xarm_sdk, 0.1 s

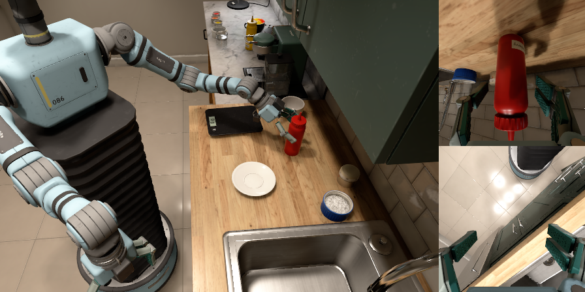R 553 -212 1067, 0 0 -100, 0 100 0, 120. L 563 508 1012, 78 25 -58, -31 95 0, 88. Camera 870 -276 1730, -46 54 -71, 76 65 0
right.set_servo_cartesian([552.7, -211.9, 1067.3, -179.9, 0.0, 180.0])
right.set_gripper_position(850)
left.set_servo_cartesian([563.5, 508.0, 1011.9, 180.0, 54.8, -162.0])
left.set_gripper_position(623)

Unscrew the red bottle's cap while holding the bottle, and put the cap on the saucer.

right.set_servo_cartesian([552.5, -212.1, 1067.5, -180.0, -0.1, 180.0])
left.set_servo_cartesian([573.2, 510.9, 1003.6, 179.6, 55.1, -161.9])
